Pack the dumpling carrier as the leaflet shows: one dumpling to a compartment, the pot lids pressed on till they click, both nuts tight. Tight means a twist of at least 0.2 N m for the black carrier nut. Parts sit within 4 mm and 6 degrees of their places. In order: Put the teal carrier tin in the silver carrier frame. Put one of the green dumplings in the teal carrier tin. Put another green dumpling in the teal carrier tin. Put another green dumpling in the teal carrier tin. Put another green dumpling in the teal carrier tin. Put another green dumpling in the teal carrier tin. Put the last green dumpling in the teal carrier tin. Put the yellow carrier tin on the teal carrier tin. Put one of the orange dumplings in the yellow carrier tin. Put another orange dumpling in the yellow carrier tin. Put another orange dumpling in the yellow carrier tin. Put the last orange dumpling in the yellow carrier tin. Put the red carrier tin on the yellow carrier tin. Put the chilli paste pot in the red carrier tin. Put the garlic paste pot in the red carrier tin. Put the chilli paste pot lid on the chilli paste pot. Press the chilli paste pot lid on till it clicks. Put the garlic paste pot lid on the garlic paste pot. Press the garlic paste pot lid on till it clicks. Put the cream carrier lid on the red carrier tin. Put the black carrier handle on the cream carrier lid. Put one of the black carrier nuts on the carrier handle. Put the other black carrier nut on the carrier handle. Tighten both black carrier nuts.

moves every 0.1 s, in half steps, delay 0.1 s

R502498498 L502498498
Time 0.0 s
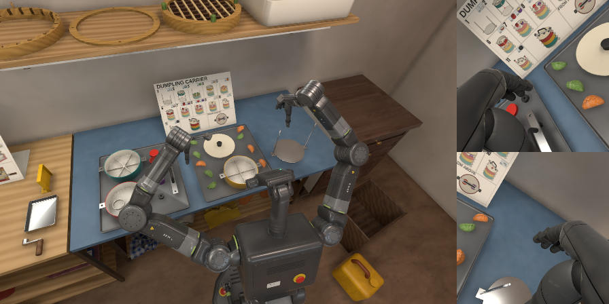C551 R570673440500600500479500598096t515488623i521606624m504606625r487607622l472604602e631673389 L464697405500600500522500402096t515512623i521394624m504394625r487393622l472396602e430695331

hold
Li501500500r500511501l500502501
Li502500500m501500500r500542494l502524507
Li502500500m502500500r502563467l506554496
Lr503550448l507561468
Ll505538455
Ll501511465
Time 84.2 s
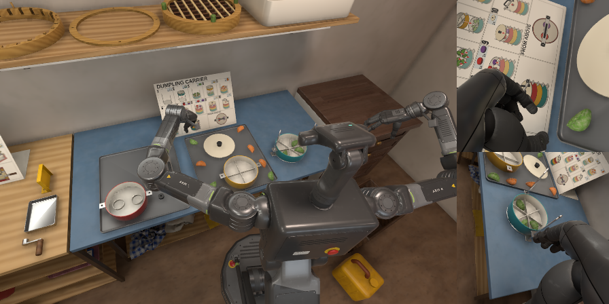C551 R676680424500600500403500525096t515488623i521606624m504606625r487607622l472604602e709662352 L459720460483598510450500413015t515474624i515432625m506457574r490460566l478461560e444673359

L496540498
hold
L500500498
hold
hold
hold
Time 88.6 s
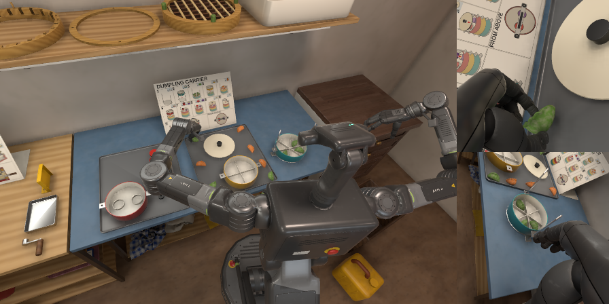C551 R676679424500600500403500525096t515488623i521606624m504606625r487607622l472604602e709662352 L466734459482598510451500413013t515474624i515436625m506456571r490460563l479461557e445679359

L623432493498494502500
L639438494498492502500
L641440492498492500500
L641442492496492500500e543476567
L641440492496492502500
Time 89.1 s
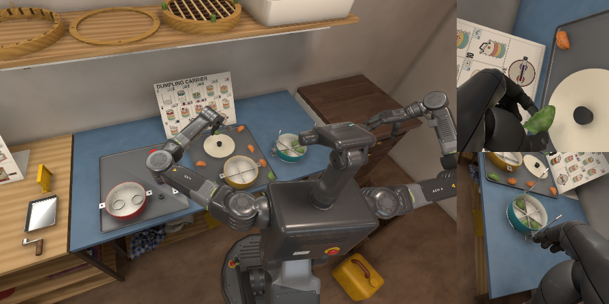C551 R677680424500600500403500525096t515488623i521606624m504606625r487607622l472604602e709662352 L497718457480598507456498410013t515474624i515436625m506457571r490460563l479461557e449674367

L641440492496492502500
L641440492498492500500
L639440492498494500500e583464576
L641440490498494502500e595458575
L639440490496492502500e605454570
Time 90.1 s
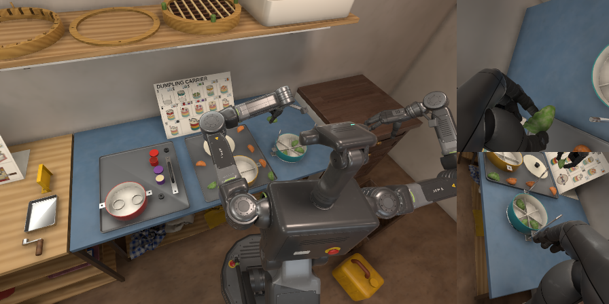C551 R677680424500600500403500525096t515488623i521606624m504606625r487607622l472604602e709662352 L566690454478598499469492405013t515474624i515436625m506457571r490460563l479461557e493655400

L601552493
L555608494500498500500e547546511
L516644497500498500500
L500642498
L498622496
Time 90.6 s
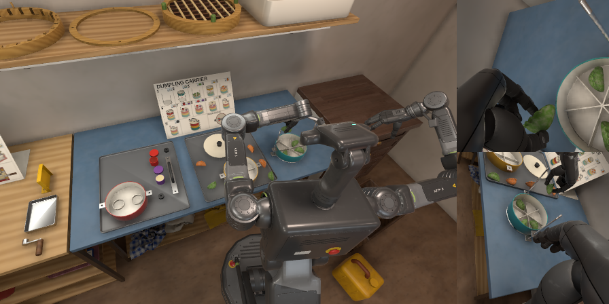C551 R677680424500600500403500525096t515488623i521606624m504606625r487607622l472604602e709662352 L584710454477597497472491405012t516473625i515435626m507456570r490459562l479461557e512661405

L500592496
L500550498
L498518498
hold
hold
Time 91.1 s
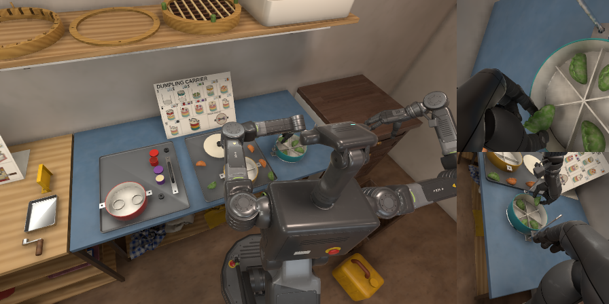C551 R677680424500600500403500525096t515488623i521606624m504606625r487607622l472604602e709662352 L584726453477597498471491405012t516473625i515435626m507456570r490459562l479461557e512673405

hold
hold
hold
L496496498
hold
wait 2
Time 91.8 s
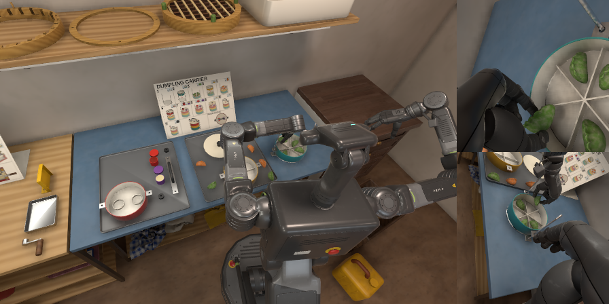C551 R677680424500600500403500525096t515488623i521606624m504606625r487607622l472604602e709662352 L584726453478597498471491405012t516473625i515435626m507456570r490459562l479461557e512672405

L498518498
L498538498
L498554496e506524498
L498552498t499498499i500504499
L498544498
L498532498
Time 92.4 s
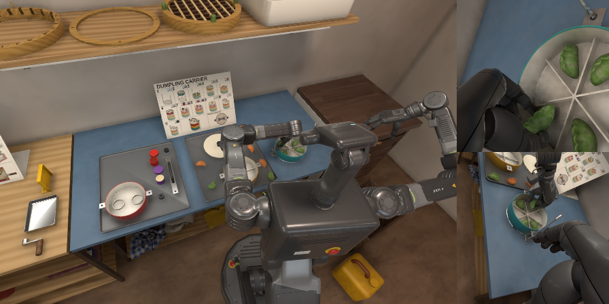C551 R677680424500600500403500525096t515488623i521606624m504606625r487607622l472604602e709662352 L584735453477597498472491405012t516473625i515435626m507456570r490459562l479461557e512677405

L498516498
hold
hold
hold
L500498498500498500500t500499500i500501500
Lt500501500i500501500
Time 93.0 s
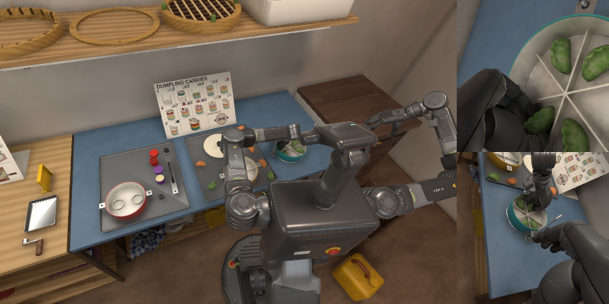C551 R677680424500600500403500525096t515488623i521606624m504606625r487607622l472604602e709662352 L584740453477597498471491405012t514473624i515436626m507456570r490459562l479461557e512679404

Li500499500
Lt501502500i500498500
hold
hold
Li500497500
Lt501503500
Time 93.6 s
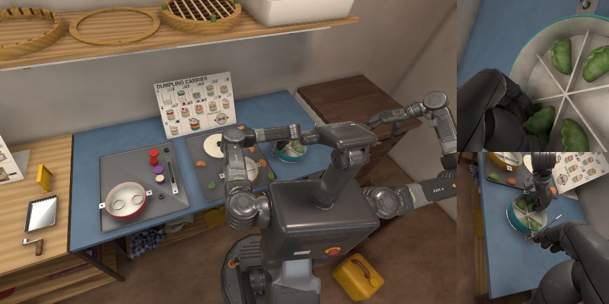C551 R677680424500600500403500525096t515488623i521606624m504606625r487607622l472604602e709662352 L584740453477597498472491404013t514474624i515436626m507456570r490459562l479461557e513679404

hold
L498498498t501504500i499496500
hold
L498494498t501505501i499496501
L498476498i499496501
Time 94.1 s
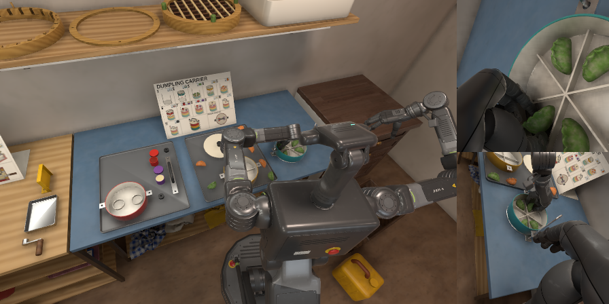C551 R677680424500600500403500525096t515488623i521606624m504606625r487607622l472604602e709662352 L584740453477597498472491404013t514474623i515435625m507457570r490459562l479461557e513679404

L500454498t501501501i500501500m500500503r500501503l500500502
L500430498t501498500m500500502r500501502l500500501
L498414498t500497500i501500500m500500502r500501503l500500502e498452504
L496388498i500498500m500500502e498436504
L496368498e504426502
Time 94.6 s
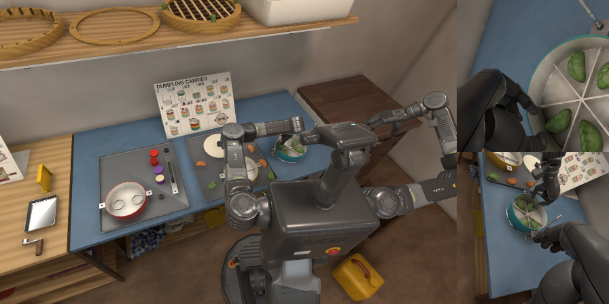C551 R677680424500600500403500525096t515488623i521606624m504606625r487607622l472604602e709662352 L584725453478597498472491404014t515474624i515434625m507457572r490460565l478461558e512673405

L498356498e508426499
L494356496500504500500e502426494
L473368480500518498500e471434490
L446390464500536498500
L414448444500558496500
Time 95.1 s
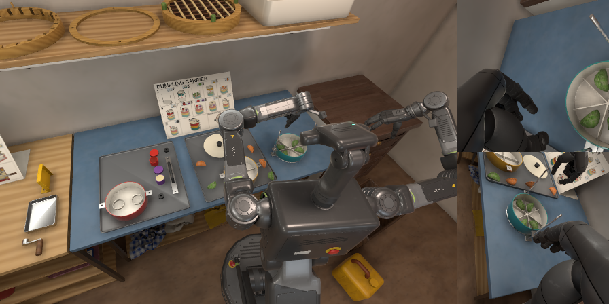C551 R677680424500600500403500525096t515488623i521606624m504606625r487607622l472604602e709662352 L581693451478598500465492407015t515474624i515432625m507457574r490460566l478461559e510656404

L393502430500574496500
L381544423498580496500
L381554421498582496500
L385560421496580496500
L387560422496580496500
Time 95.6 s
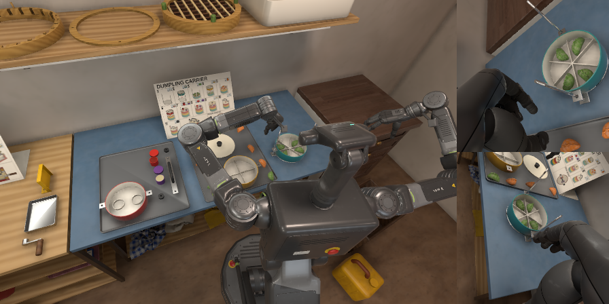C551 R676680424500600500403500525096t515488623i521606624m504606625r487607622l472604602e709662352 L556696435485598512417494444015t515474624i515432625m507457574r490460566l478461559e475664393

L385560421494582496500
L383560423494582496500e409544395
L383560425494582496500e429532403
L385560427494580496500
L385560425492582497500
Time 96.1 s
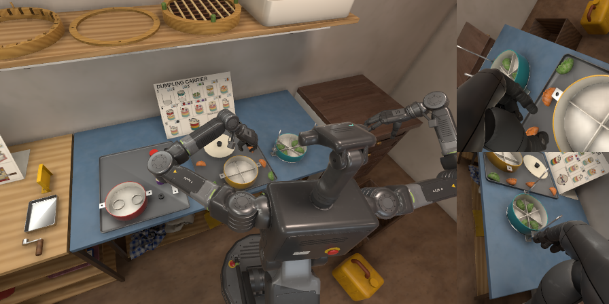C551 R677680424500600500403500525096t515488623i521606624m504606625r487607622l472604602e709662352 L529710417498599516400496509015t515474624i515432625m507457574r490460566l478461559e450676369

L385560425492582499500
L389558428492580499500
L393558432494576500500
L410550441494564502500
L431538455494550502500
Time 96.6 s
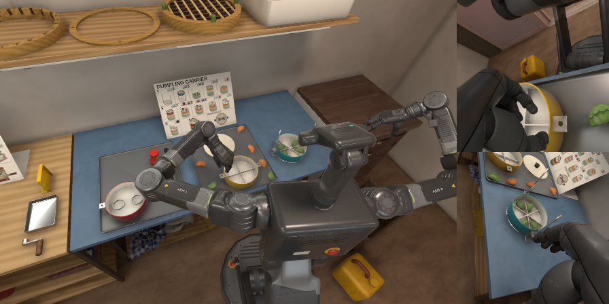C551 R677680424500600500403500525096t515488623i521606624m504606625r487607622l472604602e709662352 L503723399508599510427499568015t515474624i515432625m507457574r490460566l478461559e442680352

L460522473496530502500
L483510489
hold
hold
hold
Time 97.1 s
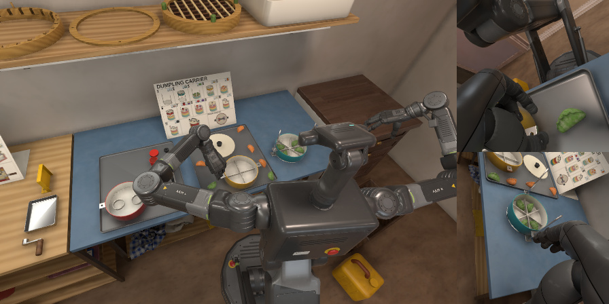C551 R677680424500600500403500525096t515488623i521606624m504606625r487607622l472604602e709662352 L496727395509599507440500580015t515474624i515432625m507457574r490460566l478461559e441681349

L498500500
hold
L498502500
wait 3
L495514492t500503500i500497500
L489528483t500508500i500492500e495496484
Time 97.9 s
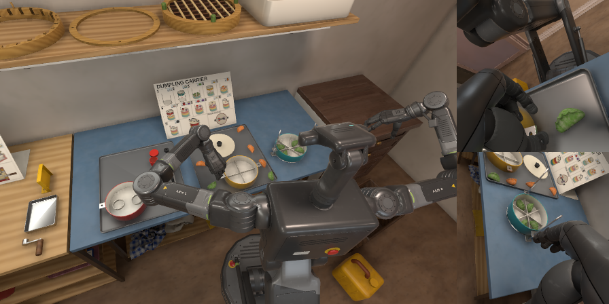C551 R677680424500600500403500525096t515488623i521606624m504606625r487607622l472604602e709662352 L496727395509599506440500580015t515474624i515432625m507457574r490460566l478461559e441681349

L486542477e494496477
L486546479
L489548483
L495546492
L498536498
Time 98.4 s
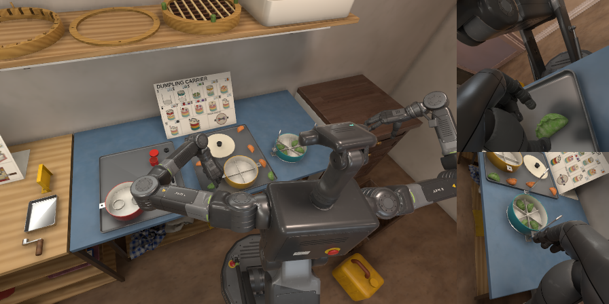C551 R677680424500600500403500525096t515488623i521606624m504606625r487607622l472604602e709662352 L493737390509599506440500580026t515482624i515425625m507457574r490460566l478461559e440681344

L500524500
L500512500
hold
L498500500
hold
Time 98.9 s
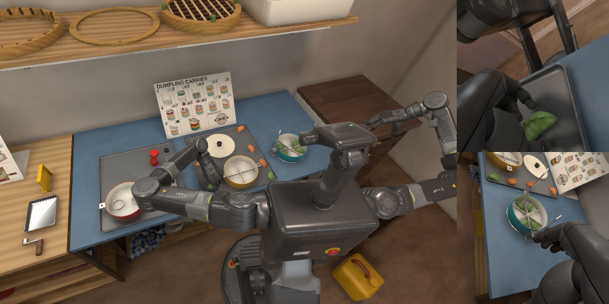C551 R677680424500600500403500525096t515488623i521606624m504606625r487607622l472604602e709662352 L493743390509599506440500580027t515482624i515424625m507457574r490460566l478461559e440683344

hold
Lt500495500i500505500
L500498500
Lt500495500i500505500
Lt500496500i500505500
Lt500496500i500505500
Lt500496500i500505500
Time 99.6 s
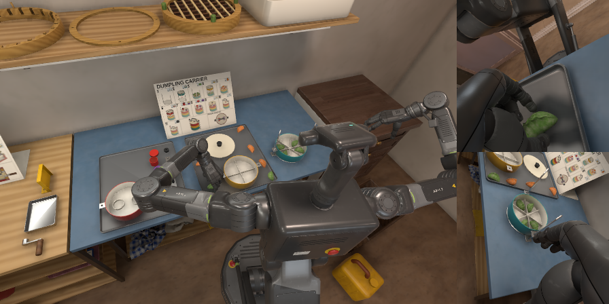C551 R677680424500600500403500525096t515488623i521606624m504606625r487607622l472604602e709662352 L493743390509599506440500580018t515476624i515430625m507457574r490460566l478461559e440683344

Lt500496500i500506500
Lt500500499i500502500
Lt500498499i500503499m500500499r500499499
Lm500500498r500499498l501500499
Lt500495500i500504499m500500497l501500498
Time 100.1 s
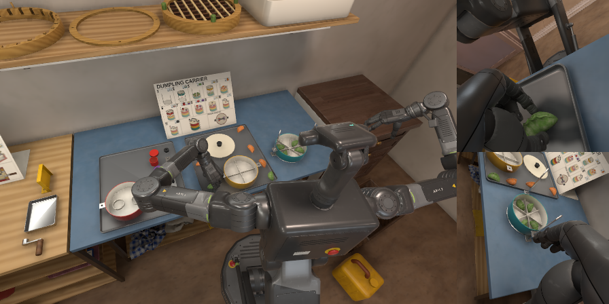C551 R677680424500600500403500525096t515488623i521606624m504606625r487607622l472604602e709662352 L493743390509599506440500580014t515474624i515434626m507457574r490460566l478461559e440683344

L500498500r500500498
hold
Lt500497499
hold
hold
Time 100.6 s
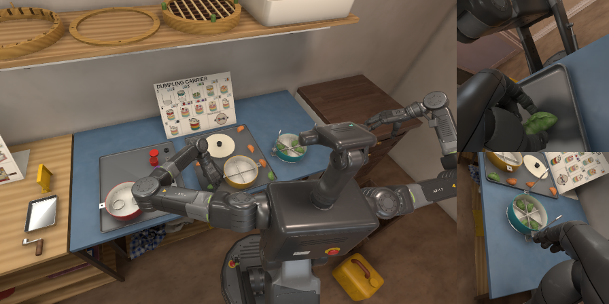C551 R677680424500600500403500525096t515488623i521606624m504606625r487607622l472604602e709662352 L493743390509599506440500580013t515473624i515434625m507457571r490459563l479461557e440683344

hold
hold
hold
L498478500
L502452500
L518420507500494500500
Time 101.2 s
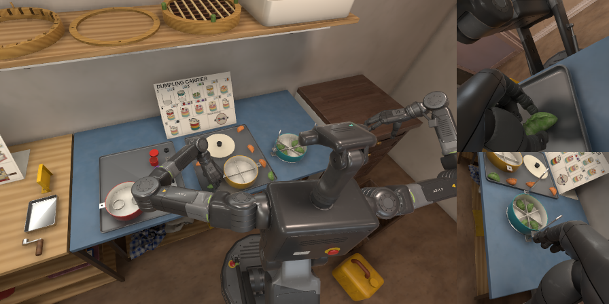C551 R677680424500600500403500525096t515488623i521606624m504606625r487607622l472604602e709662352 L493740390509599506440500580013t515473624i515435625m507457571r490460563l479461557e440683344

L541408517498486500500
L578426534498476500500
L607458546498468498500e527510570
L626482555498462498500e536516583
L628490558498460498500e542516583
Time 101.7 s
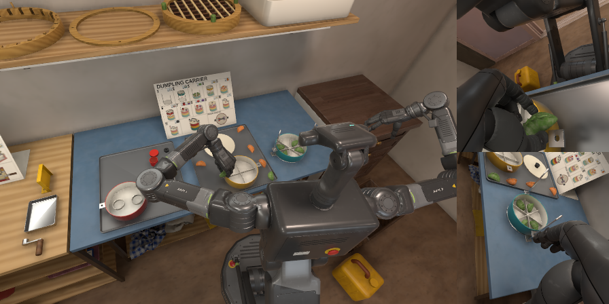C551 R677680424500600500403500525096t515488623i521606624m504606625r487607622l472604602e709662352 L510724397508599507427501568013t515473624i515435625m507457571r490460563l479461557e443681353

L630492558498460496500e550518584
L630492556498460496500e556516580
L630492556500460496500e560514579
L628494556500460496500e567510577
L630494556500460494500e573508576
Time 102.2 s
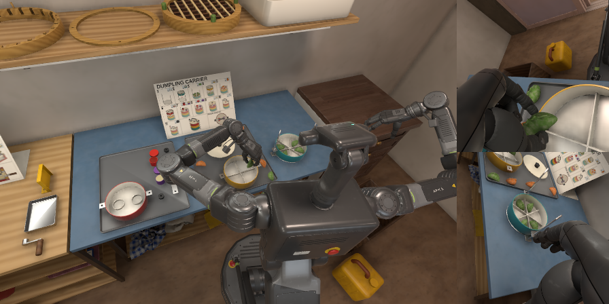C551 R677680424500600500403500525096t515488623i521606624m504606625r487607622l472604602e709662352 L542722411507600507409503541013t515473624i515435625m507457571r490460563l479461557e455685373

L630492558500460494500e579502572
L630494556502460496500
L628494556502460496500
L630494556502458496500
L628492558502458496500
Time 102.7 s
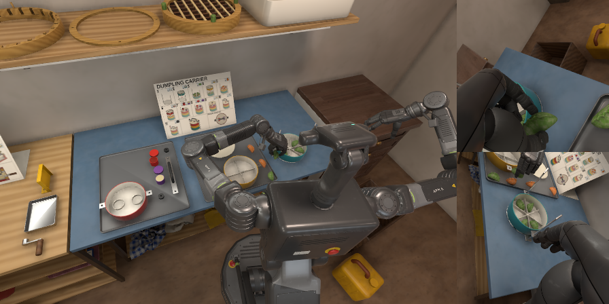C551 R677680424500600500403500525096t515488623i521606624m504606625r487607622l472604602e709662352 L574721425507599509401506508013t515473624i515435625m507457571r490460563l479461557e476685391

L628494556502460496500e611482550
L617498551504464496500
L586518536504472496500
L547538521504484498500
L513536509502492498500
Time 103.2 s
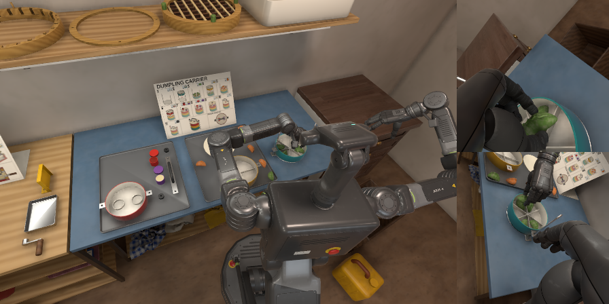C551 R677680424500600500403500525096t515488623i521606624m504606625r487607622l472604602e709662352 L601722437506599511402508480013t515473624i515435625m507457571r490459563l479461557e500683402

hold
L498502500
hold
hold
L498518498
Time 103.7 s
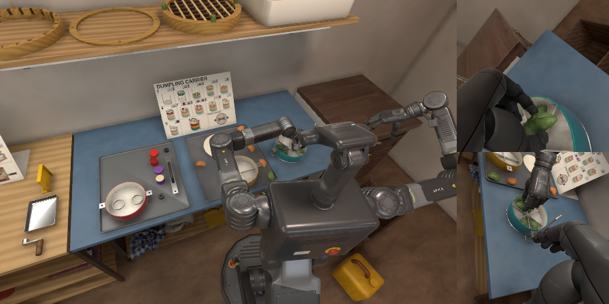C551 R677680424500600500403500525096t515488623i521606624m504606625r487607622l472604602e709662352 L602726438506599512403509478013t515473624i515435625m507457571r490459563l479461557e502686402

L498538496
L498556496
L498554498
L498544498
L498532498
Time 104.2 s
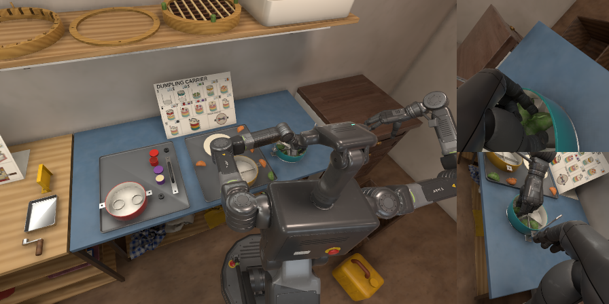C551 R677680424500600500403500525096t515488623i521606624m504606625r487607622l472604602e709662352 L602737438506599512403509478013t515473624i515435625m507457571r490459563l479461557e502691401

L498516498
hold
L498498500
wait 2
Lt500499500i500501500
Lt499500500i500499500
Lt500501500
